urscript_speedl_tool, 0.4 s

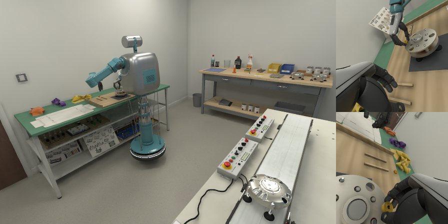R -703 634 2271, 0 100 0, -99 0 -16, 17, tips 14 29 124, 25 61 126, 6 60 125. L -832 574 2028, 0 100 0, 7 0 -100, 34, tips 15 -22 124, 24 -71 125, 7 -71 125. Base. Camera 739, -2 41 91, 100 4 0

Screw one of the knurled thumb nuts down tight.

speedl(in_tool([-0.001, 0.002, 0.000, 0.01, 0.00, 1.74]), a=5) # right
rq_move(249) # right
set_thumb([0.000, 0.000, 0.000]) # right
set_index([0.000, 0.000, 0.000]) # right
set_middle([0.000, 0.000, 0.000]) # right
speedl(in_tool([0.000, 0.000, 0.000, 0.00, 0.00, 0.00]), a=5) # left
rq_move(165) # left
set_thumb([0.000, 0.000, 0.000]) # left
set_index([0.000, 0.000, 0.000]) # left
set_middle([0.000, 0.000, 0.000]) # left
set_base([0.000, 0.000, 0.000])
